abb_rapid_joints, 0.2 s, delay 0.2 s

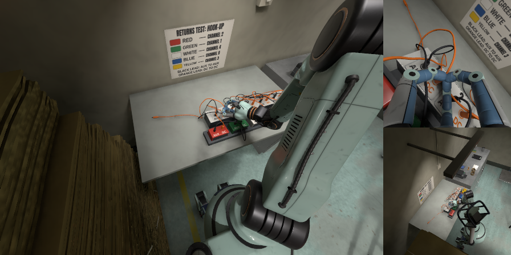R joints 41 25 136 106 63 -80, 426 -127 969, 79 39 -47, 49 -87 9, 0, tips 0 -10 133, 1 1 133, -8 4 132. Torso joints 268. Base. Camera 38 189 1503, 51 -17 -85, -31 -95 0
MoveAbsJ [41.3,24.9,135.8,105.8,62.9,-79.9], vmax, fine, tool0;
g_MoveTo 0.0;
Set_thumb [0.0,-9.7,132.7];
Set_index [1.3,1.4,132.7];
Set_middle [-7.7,3.9,132.2];
Set_torso [268.4];
Set_base [0.0,0.0,0.0];

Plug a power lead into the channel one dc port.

MoveAbsJ [41.3,26.9,135.4,106.6,63.3,-81.6], vmax, fine, tool0;
g_MoveTo 16.9;
Set_thumb [0.0,6.8,119.0];
Set_index [-20.9,-12.0,108.4];
Set_middle [13.8,-7.7,111.0];
Set_base [0.0,-0.1,0.0];
